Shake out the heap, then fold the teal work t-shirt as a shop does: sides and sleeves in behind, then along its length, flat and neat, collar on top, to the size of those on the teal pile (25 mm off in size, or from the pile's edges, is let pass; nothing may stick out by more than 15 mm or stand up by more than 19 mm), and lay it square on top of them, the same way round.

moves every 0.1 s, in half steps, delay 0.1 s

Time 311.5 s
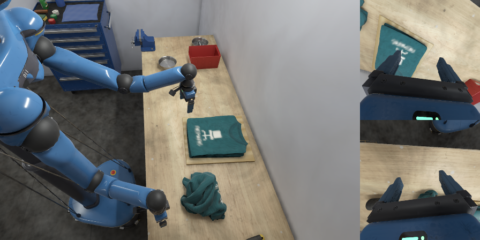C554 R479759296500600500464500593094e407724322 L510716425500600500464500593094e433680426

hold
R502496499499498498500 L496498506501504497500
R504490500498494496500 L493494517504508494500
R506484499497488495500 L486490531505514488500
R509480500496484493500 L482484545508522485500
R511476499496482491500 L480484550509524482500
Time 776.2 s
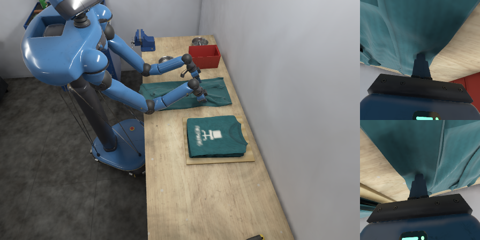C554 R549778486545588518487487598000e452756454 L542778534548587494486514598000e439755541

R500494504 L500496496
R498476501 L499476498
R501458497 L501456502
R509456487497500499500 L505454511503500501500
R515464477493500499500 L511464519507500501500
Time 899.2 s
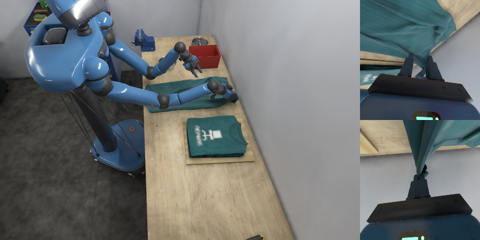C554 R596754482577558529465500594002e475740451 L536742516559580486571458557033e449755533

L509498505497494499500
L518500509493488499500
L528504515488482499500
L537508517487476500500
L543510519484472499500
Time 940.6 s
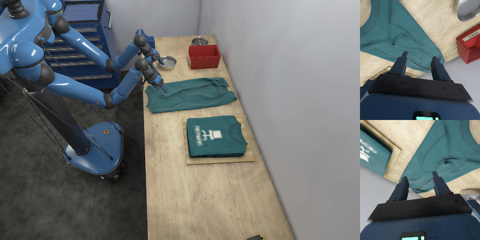C554 R475735470545589508427531561061e394738447 L467735522545589504555469578061e382736527

R484532494512528510495 L482534495488474508495
R484534494512528510500 L481534494487474506500
R485534496512526510495 L481532494487472506495
R485532496510526511500 L481532494488472508500
R482534495510526511495 L482534495488474508495
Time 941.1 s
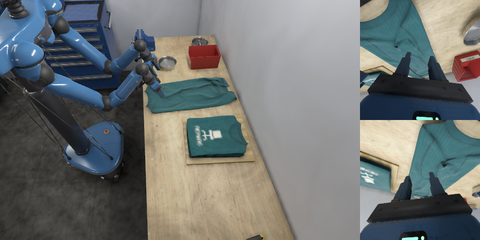C554 R471745469538592507443517581046e390741445 L462745520538592503534483593046e378740527

R483534497512526510500 L482534495487474506500
R485532496511528508495 L482534495487474506495
R485532496511528508500 L481532494486474507500
R483532497512526510495 L481534494486472507495
R483534497510526511500 L484534494487472506500
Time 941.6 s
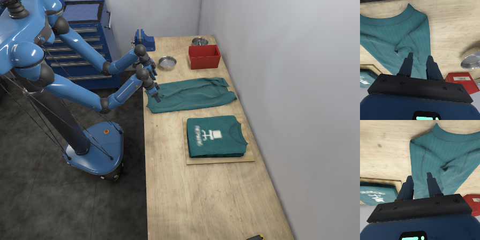C554 R467754468531595508466504594036e386744443 L457754518531595500510497599036e373743527

R485532496510526511497 L484532494488476508500
R488526497509520509500 L487526495490480507500
R490518498507514505500 L489516496493484504500
R495508498504508503500 L495508498
L497502499500498500497
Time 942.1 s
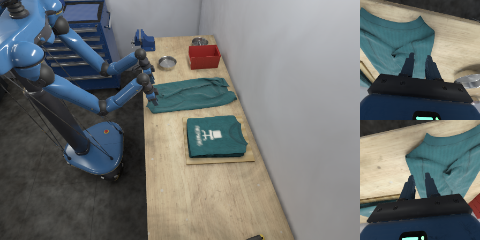C554 R463762467525596510486493599028e383747442 L454762517526596497488506599031e370746528

L500500500500500500500
hold
hold
hold
hold
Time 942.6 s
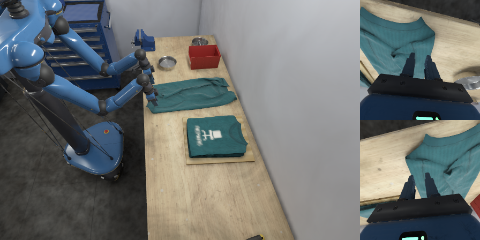C554 R463762467524596510487493599028e383747441 L454762517526596497487507599028e370746528

hold
R500510500 L500508500
R501522502 L500520500
R503534501 L500534500
R503542501 L500542500
R501546502 L500546500
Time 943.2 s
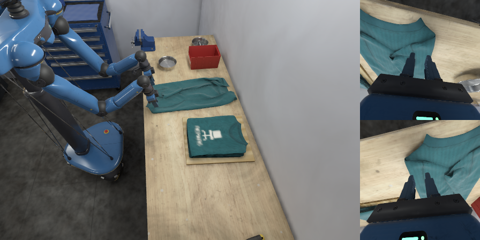C554 R464768467524596510487493599028e381748441 L454768517526596497487507599028e367747528

R502544504 L501544502499500498500
R503536501 L501534502
R500526500499500498500 L500524500
R500512500 L500514500
hold
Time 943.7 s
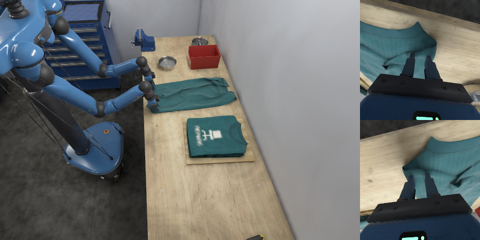C554 R464777467525596510487493599028e378749440 L454777517527596497487507599028e364749529

hold
R500500500
hold
L499500498
R500502500 L499502498
hold
R498502501 L498502501
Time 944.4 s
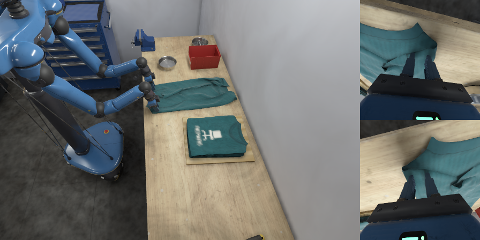C554 R464778467525596510487493599028e378750440 L454778517527596497487507599028e364749529

R489502501 L492502502
R480502501 L483502502
R470502501 L474500502
R465502501 L467502501
R479500502 L478502500
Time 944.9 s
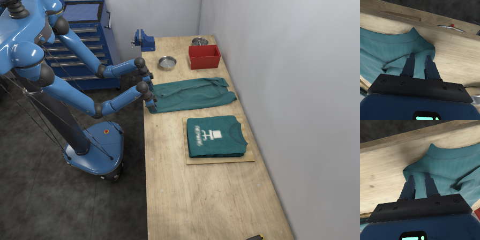C554 R459779468525596510487493599028e374751440 L450778517527596497487507599028e361751529

hold
R500500500
hold
hold
hold
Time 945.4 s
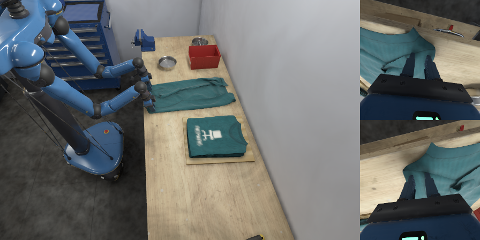C554 R458779468525596510487493599028e372752439 L448779517527596497487507599028e359752529

hold
R498502501 L498500501
R491504500 L492502502
R482504500 L483502502
R474504502 L476502501
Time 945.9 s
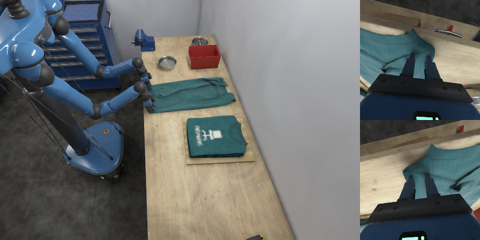C554 R456779468525596510487493599028e371753439 L446779518527596497487507599028e357753529

R468504502 L470504501
R465504501 L468504502
R465504501 L470504501
R470504503 L474504502
R479506502 L480506501
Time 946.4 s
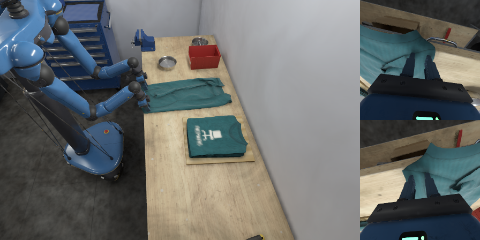C554 R448779468526596510487494599028e365755438 L439779518527596497487507599028e352755530

R487506500 L489506501
hold
L498504501
hold
hold
R498504501
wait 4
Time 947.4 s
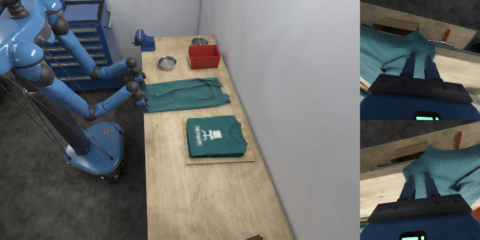C554 R446779468526596510487494599028e363756437 L437779518527596497487507599028e349756530

R500484500502502499500 L500484500499500498500
R501462502503500496503 L503462501501500497503
R505444502501496493500 L505444502504504494500
R507438501498492492508 L508438503505508491508
R512444501496484491500 L512444503507518492500
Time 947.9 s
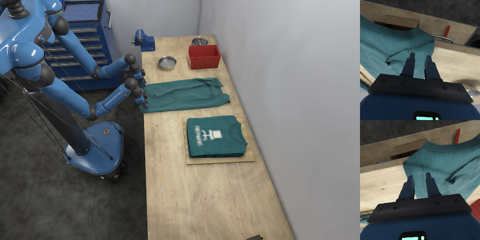C554 R447770468529595511485494599036e365755438 L438770518530595498490506599028e351755530

R516454501491476491506 L518454505510526493514
R521460501489472492500 L523460506513528494500
R527464500491470491506 L526466507513528494506
R530468499490470489500 L529468508513528494500
R533472499488472490505 L531470509513528494506
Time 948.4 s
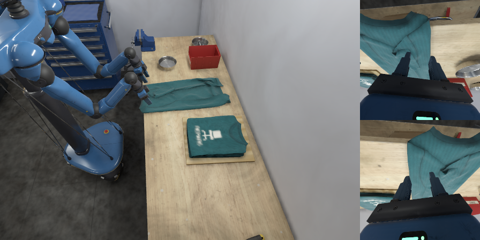C554 R452758469535593511461503592048e372752440 L444758520536593499514496599048e358752529

R534472501488472490500 L535472508512528492500
R536474500490472489506 L537474508512528492506
R538476501491472491500 L537478508513528494500
R538478501491472491506 L537478508512528492505
R536480500490472489500 L537478508512528492500
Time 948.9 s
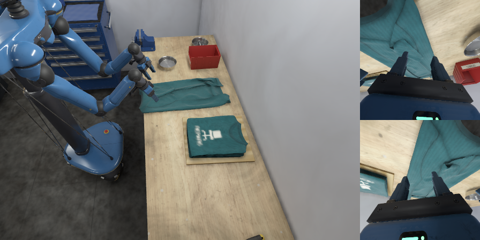C554 R462751469540591512439517577065e379749442 L454751522542591499539483590065e366748529

R534480501490472489505 L535480508513528494505
R535480503488472490500 L534480506513528494500
R532480502488472493504 L532480507513528496504
R532482502488472493500 L535480508513528496500
R534482501488472493504 L535482508514528497505
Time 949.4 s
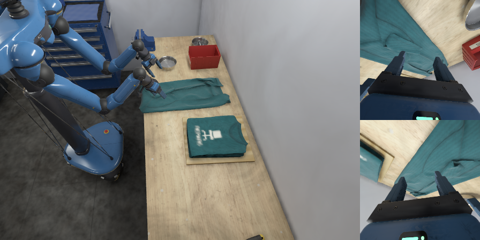C554 R472746469544589514422530556074e386744443 L463746524546589498561470573074e373743530

R534482501486474494500 L535484508516528497500
R534482501486474494505 L534482506516528497504
R535484503488472493500 L534484506514526497500
R535484503488472493504 L537484507513526496505
R534486501486474494500 L537486507513528496500
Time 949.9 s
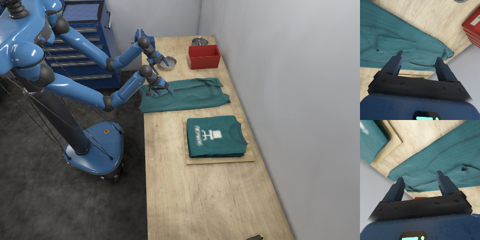C554 R482741470546588515413540529087e393739444 L473741526548588498577460550088e381738531

R535486503488472493505 L537486507516528497504
R536488505488472493500 L538488506516528497500
R535490503488474493500 L537490507513526496500
R530492501490478494500 L529492506510522497500
R521494501491484495500 L521494503508516498500
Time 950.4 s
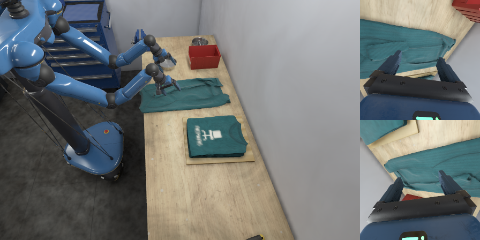C554 R491738471547587516412548500092e400733445 L484738528550587497585452522092e387731532

R510496502 L510498502
hold
hold
L499498498
hold
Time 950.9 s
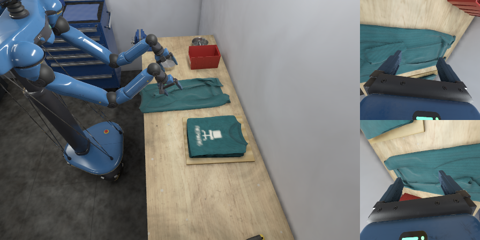C554 R493738471548587516413549495092e401731445 L486738528550587497586451517092e389729532

hold
R500500500
R500502500 L499500498
hold
hold
hold
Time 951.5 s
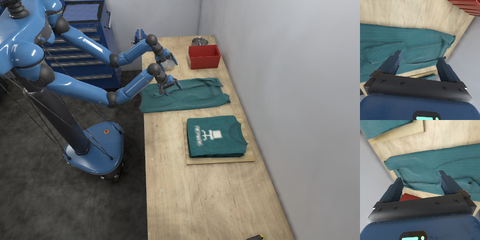C554 R494738471548587516413549495092e401731445 L486738528550587497586451517092e389729532

hold
B503500500
B507500500
B510500500
B513500500
B517500500
B520499500
